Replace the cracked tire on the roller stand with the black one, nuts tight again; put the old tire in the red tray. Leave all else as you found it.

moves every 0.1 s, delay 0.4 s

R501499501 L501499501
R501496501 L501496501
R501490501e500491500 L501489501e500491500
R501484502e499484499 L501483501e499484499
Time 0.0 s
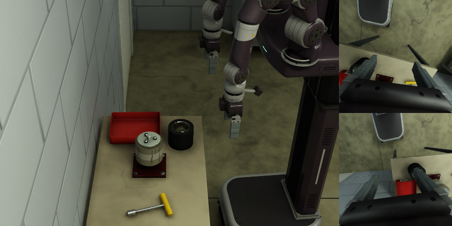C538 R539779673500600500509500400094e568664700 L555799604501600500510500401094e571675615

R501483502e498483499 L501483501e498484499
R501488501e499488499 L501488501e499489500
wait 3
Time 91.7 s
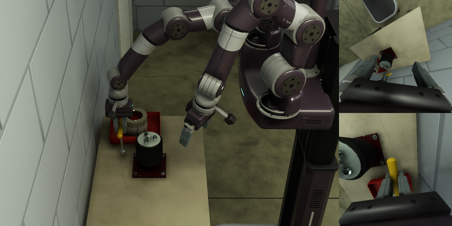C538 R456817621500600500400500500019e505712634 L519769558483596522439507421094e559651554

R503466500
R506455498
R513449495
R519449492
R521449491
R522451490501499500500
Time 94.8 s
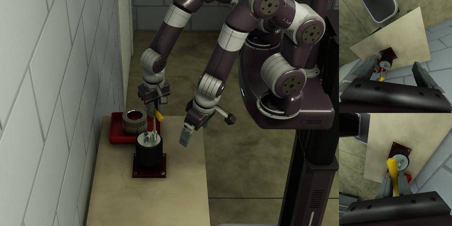C538 R487781600499599514414506449019e526671617 L519769558483596522439507421094e559651554

R501499503500496499500
R501499503500502500500
R501499503501508501500
R501499503501504501500
R501499502501498500500
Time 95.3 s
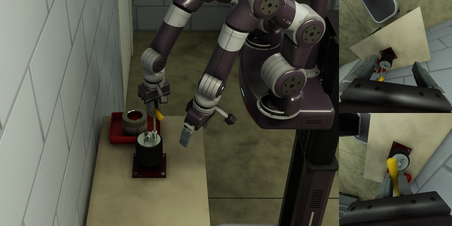C538 R487781601499599514416506446019e526671618 L519769558483596522439507421094e559651554

R501500502501495500500
R501500502501495500500
R501500501501499500500
R501500501501503500500
R501500501
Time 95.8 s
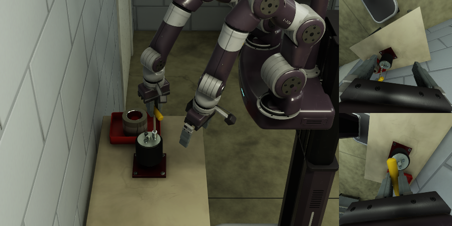C538 R487781602499599513414506449019e526671618 L519769558483596522439507421094e559651554

hold
hold
R501499504498500501500
R501499506495500501500
R501499507494500500500
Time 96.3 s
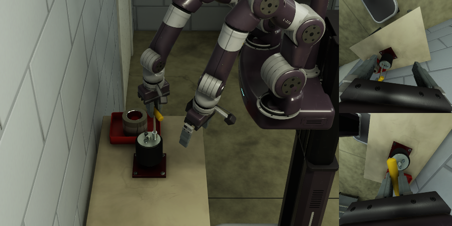C538 R487782602500599514414507449019e526672618 L519769558483596522439507421094e559651554

R501498508494500499500
R501499508494500499500
R501500508494500500500
R501501505
R501503503499504500500
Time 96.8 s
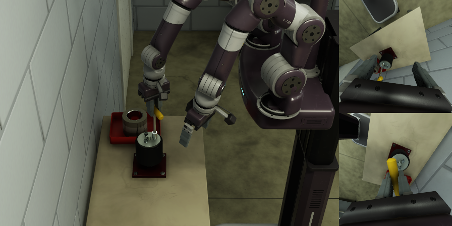C538 R487782604499600506414502449019e525669622 L519769558483596522439507421094e559651554

R501502501500524500500
R501500501501546500500
R502499501501555500500
R502499501500552501515
R501499501499533501500
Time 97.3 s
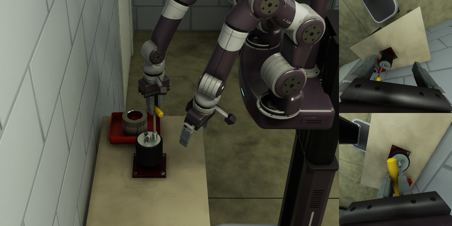C538 R487783606499600499407499463019e524669625 L519769558483596522439507421094e559651554

R501499501499512500500
hold
R501496501
R501483500501499499500
R500471501
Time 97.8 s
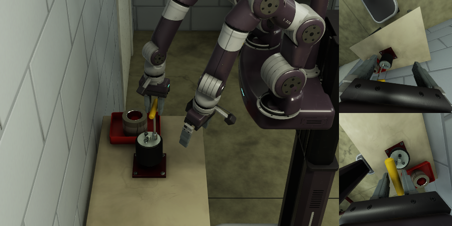C538 R487783606498600500405498532034e525669625 L519769558483596522439507421094e559651554

R493477507500500499500
R486490514500500499466
R481499517
R482505516
R490514509
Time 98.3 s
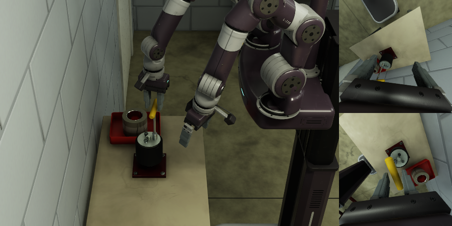C538 R486774607500600500406500533034e527664627 L519769558483596522439507421094e559651554

R500521505
R514515512500496501500
R528504518500492501500
R548499503500489500500
R558499478500486500500
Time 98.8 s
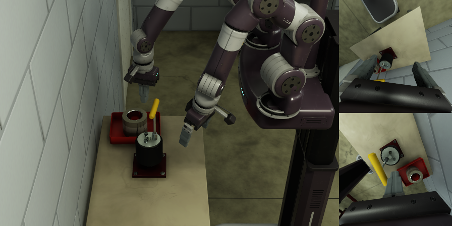C538 R478779613501600500405501533000e521670630 L519769558483596522439507421094e559651554

R533499450500484500500
R496499434500484499500
R457499453500484499500
R433499486499484499500
R442500532499484500500
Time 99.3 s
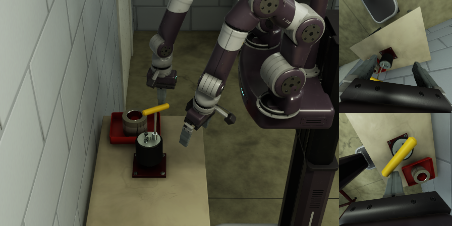C538 R499781606499600500401499510000e530664624 L520768559483596522439507421094e559651554

R470500564499484501500
R516499565499484501500
R555498544500485501500
R568497501501485501500
R557498460501484500500
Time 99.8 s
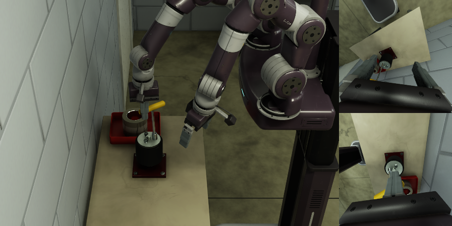C538 R475782604501600501401501483000e520674627 L519769558483596522439507421094e559651554

R517500437501484499500
R476501436500484498500
R444500468499484498500
R432499508499484500500
R455499548499484501500
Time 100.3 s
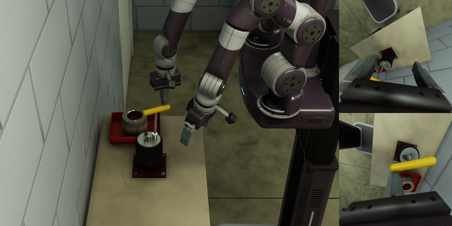C538 R500781607499600500411499455000e531665622 L520768559483596522439507421094e559651554

R491499570499484501500
R535498556499485501500
R565498525500485501500
R564498481501484500500
R543499446501484499500
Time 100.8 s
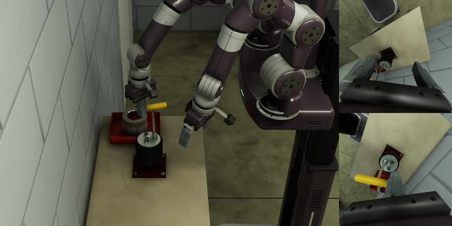C538 R475782608501600500428501430000e520672629 L519769558483596522439507421094e559651554

R499500436501485499500
R458500446500484499500
R437500486499484499500
R438499528499484500500
R470499560499485501500
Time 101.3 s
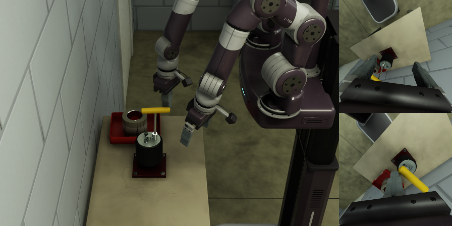C538 R499781603499600500452500412000e530666621 L520768558483596522439507421094e559651554

R512499569499485501500
R551498543500484501500
R570498506501484501500
R556499464501484500500
R524499436501485499500
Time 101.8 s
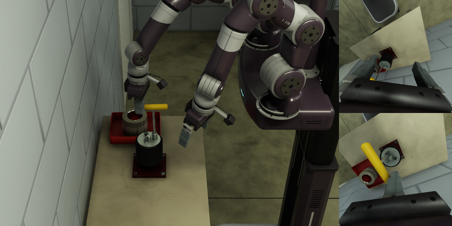C538 R476782611500600500480500402000e521671631 L518769558483596522439507421094e559651554

R479500439501485499500
R446500458500485499500
R447500493499487499500
R465499521498490500500
R484498521
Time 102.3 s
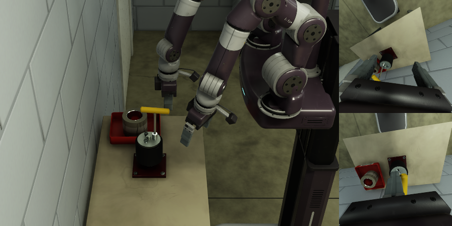C538 R495781597499600501513501401000e530668620 L520769558483596522439507421094e559651554

R497498508500499501500
hold
hold
Re498496499
hold
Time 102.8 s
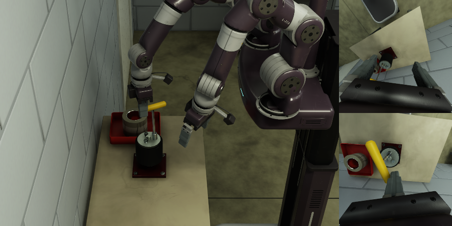C538 R478781600501600499527499404000e522675622 L519769559483596522439507421094e559651554

R501500502
hold
R501499501
hold
hold
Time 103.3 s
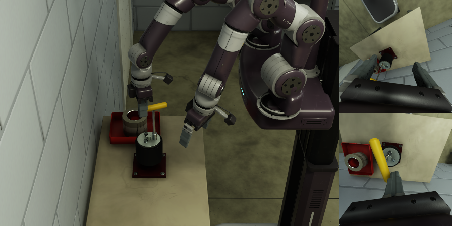C538 R478781599500600500527500404000e522675622 L519769558483596522439507421094e559651554

R505486497500498500500
R512475496500497500540
R521481512500497501540
R527493530500497500539
R519498525
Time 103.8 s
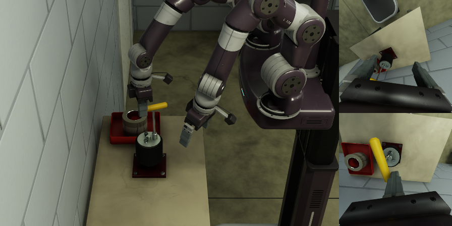C538 R478781599500600500528500404000e523674622 L519769558483596522439507421094e559651554

R507501510
R501511502
R500521500500500500500
R501520500
R501513500500500500460
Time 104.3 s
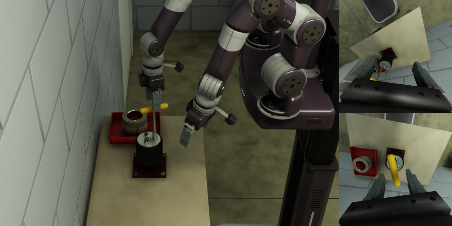C538 R487774606500600500532500405054e528665627 L520769558483596522439507421094e559651554

R501505501500500500460
R502501501500500501460
R501500501500500501481
R501500501500504500500
R500500501499522500500
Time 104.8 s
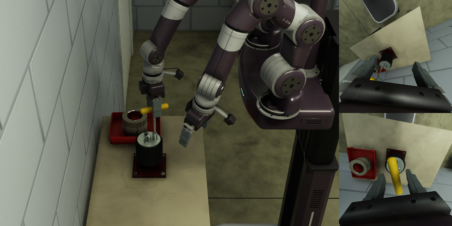C538 R487783606500600500532500405019e525670625 L519769558483596522439507421094e559651554

R501500501500541500500
R501500501500550500500
R501500501500551501500
R501500501500551501500
R501500501500551501500
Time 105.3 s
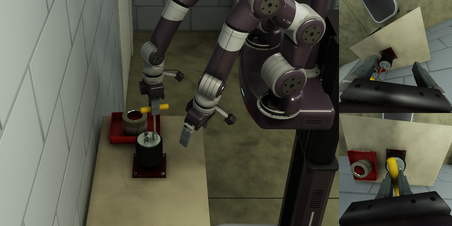C538 R487783606500600500501500400019e525670625 L519769558483596522439507421094e559651554

R500500501500551501500
R500500501500551501500
R500500501500551501500
R500499501500552501500
R500499501500552501500
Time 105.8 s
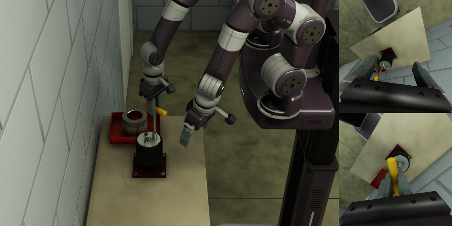C538 R487783606500600501423501436019e525670625 L519769558483596522439507421094e559651554

R500499501500551501500
R500499501501541501500
R500499501501528501500
R500499501500517500500
hold
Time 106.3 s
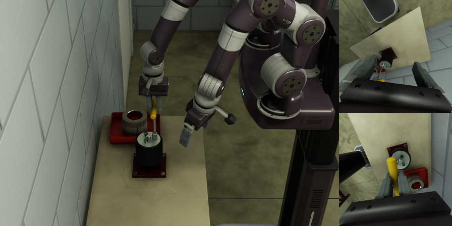C538 R487783606501600500403501525019e525670625 L519769558483596522439507421094e559651554

hold
R500499501500496501500
R500499501500488501500
R500500501500491500500
R501499501
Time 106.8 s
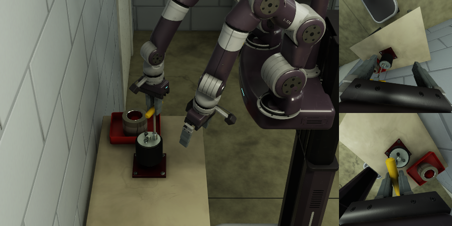C538 R487783606501600500416501554020e525670625 L519769558483596522439507421094e559651554

R501495501
R501490501
R501485501
R501483500501496501500
R499488495503480502500
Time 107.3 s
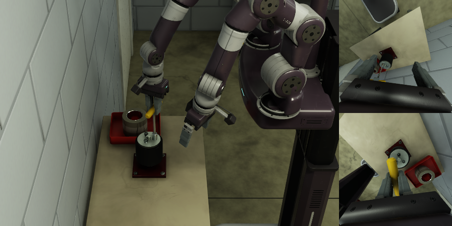C538 R487783606501600500410500544019e525670625 L519769558483596522439507421094e559651554

R497494490505463503500
R496497488506455504500
R496498490505455504500
R497499491505457504500
R499501494505462504500
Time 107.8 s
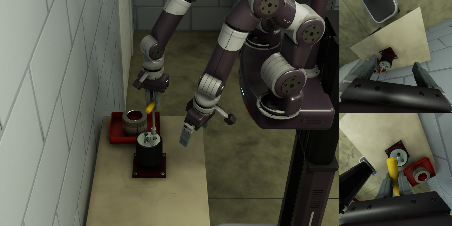C538 R486777605498600503403497523019e528667624 L519769558483596522439507421094e559651554

R500504497503477502500
R501506499
R500504501500499500500
R501500501
hold
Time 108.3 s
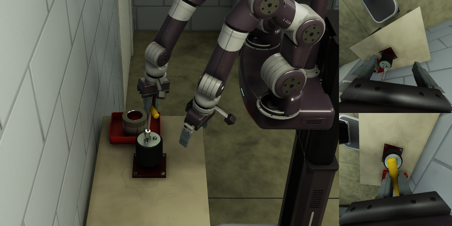C538 R484778599486599508416493446019e530668620 L519769558483596522439507421094e559651554

R502498501
hold
hold
hold
hold
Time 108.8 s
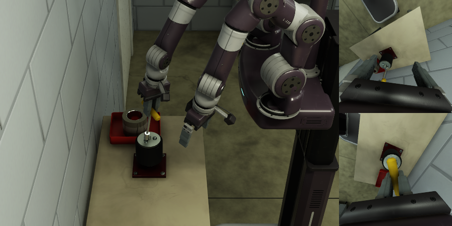C538 R484779599486599508417493445019e530669619 L519769558483596522439507421094e559651554

R502498501
R502498501
hold
hold
R501501501499500501500
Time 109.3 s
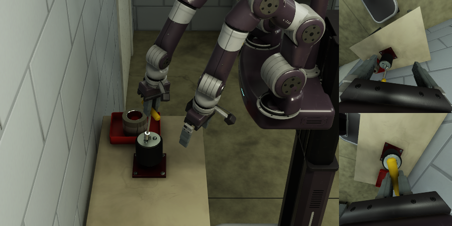C538 R484779599486599507416493446019e530669620 L519769558483596522439507421094e559651554

R501503500
R502503500
R501502500
R501501501
R501500502
R500499502
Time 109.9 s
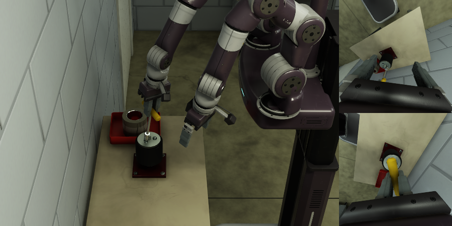C538 R484780599486599507416492446019e530669619 L519769558483596522439507421094e559651554

R499499502
R498499502500498500500
R499499502500496500500
R499499502500502501500
R499499502499508502500
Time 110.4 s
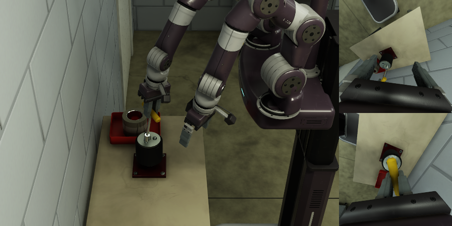C538 R484781599486599507416492446019e529670619 L519769558483596522439507421094e559651554

R499499502500504501500
R499499502501498501500
R500500501501495501500
R501500501501495501500
R501500501501499501500
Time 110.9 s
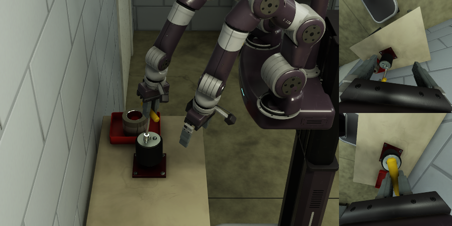C538 R483781600486599506415491449019e528670620 L519769558483596522439507421094e559651554

R501500501500503501500
hold
hold
R499499502499500498500
R497499503498500496500
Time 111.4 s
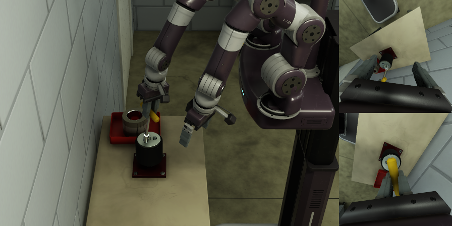C538 R483781599486599507417492445019e528670619 L519769558483596522439507421094e559651554

R496499504497500495500
R495498504497500495500
R495498505497500494500
R495500504497500495500
R497502503498500497500
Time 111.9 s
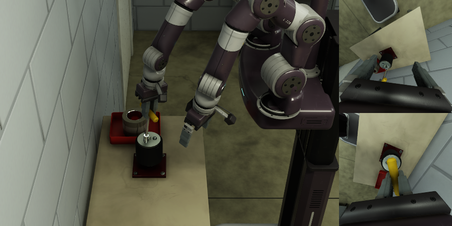C538 R481781600491600504416495446019e526672621 L519769558483596522439507421094e559651554

R500503501499504499500
R501502501500524500500
R501499501500546501500
R501499501500556501500
R501499501500553500515
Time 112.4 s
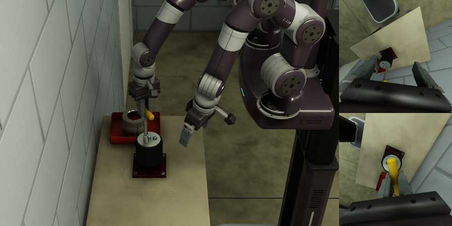C538 R479782602499600500415499447019e522674624 L519769558483596522439507421094e559651554

R501499501499533500500
hold
hold
R501496501
R501483500500500500500
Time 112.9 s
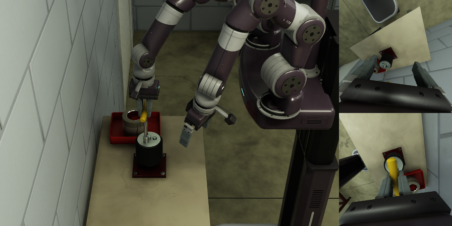C538 R479783602499600500404499527034e522675623 L519769558483596522439507421094e559651554

R500472501500500499500
R494479508
R486491514500500499466
R481499516
R482504515
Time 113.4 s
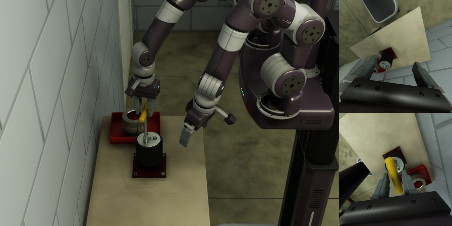C538 R479778601499600500405499531034e524671625 L519769558483596522439507421094e559651554

R489514509
R499520505500499501500
R514514513500496501500
R529505520500493501500
R548499503500490501500
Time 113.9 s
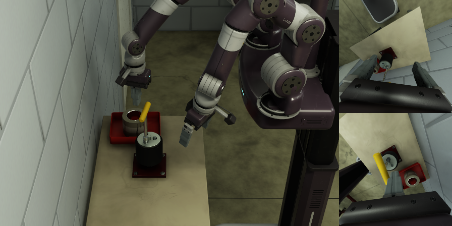C538 R470776608501600500405501531000e519675628 L519769558483596522439507421094e559651554

R559499479501487500500
R535499450501485500500
R496499433500485499500
R456500452500486499500
R432500487499486500500
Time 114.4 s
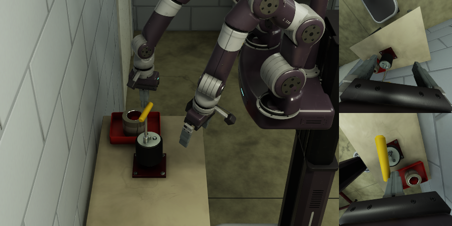C538 R485781611499600500402499518000e527668627 L519769559483596522439507421094e559651554

R443499533498485500500
R471499565498485501500
R517499565499486501500
R556497542500486501500
R567497497501486500500
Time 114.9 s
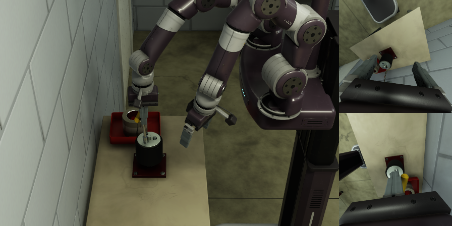C538 R469781595500600501401500488000e519682621 L519769558483596522439507421094e559651554

R557499457501486499500
R516500436501485499500
R472500437501485499500
R442500469500486500500
R432500511499486500500
